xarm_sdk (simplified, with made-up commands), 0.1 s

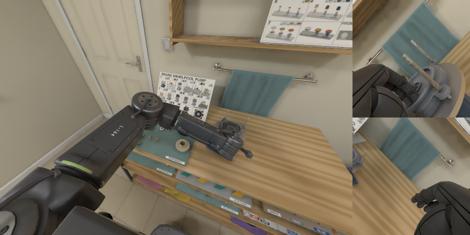R 419 -385 382, 0 0 -100, 100 0 0, 81, tips 13 -10 103, 18 89 104, 3 90 105, -11 90 102, -24 88 86. L 566 -106 164, 43 -3 -90, -89 17 -43, 12, tips 13 -27 104, 20 -52 105, 6 -53 106, -9 -36 47, -18 -35 42. Base. Head 18 42. Camera 133 23 610, 71 23 -67, 31 -95 0
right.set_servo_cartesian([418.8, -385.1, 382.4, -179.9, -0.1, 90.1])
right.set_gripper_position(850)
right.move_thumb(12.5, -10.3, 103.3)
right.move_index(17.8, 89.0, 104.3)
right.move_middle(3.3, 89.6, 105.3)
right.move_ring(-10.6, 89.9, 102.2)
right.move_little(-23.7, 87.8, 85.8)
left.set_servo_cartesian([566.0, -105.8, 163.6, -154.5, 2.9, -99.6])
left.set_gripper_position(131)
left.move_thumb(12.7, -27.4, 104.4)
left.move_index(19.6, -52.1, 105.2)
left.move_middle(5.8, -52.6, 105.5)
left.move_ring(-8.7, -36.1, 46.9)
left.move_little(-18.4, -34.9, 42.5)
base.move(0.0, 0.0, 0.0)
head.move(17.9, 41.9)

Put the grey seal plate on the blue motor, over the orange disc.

right.set_servo_cartesian([418.6, -385.2, 382.4, -179.9, 0.0, 90.1])
left.set_servo_cartesian([565.5, -105.2, 163.9, -154.6, 2.9, -99.6])
left.set_gripper_position(0)
left.move_thumb(12.7, -26.4, 104.4)
left.move_index(19.6, -53.1, 105.2)
left.move_middle(5.8, -53.6, 105.5)
left.move_ring(-9.0, -35.5, 46.8)
left.move_little(-18.0, -34.9, 42.4)
base.move(0.0, -0.1, 0.0)
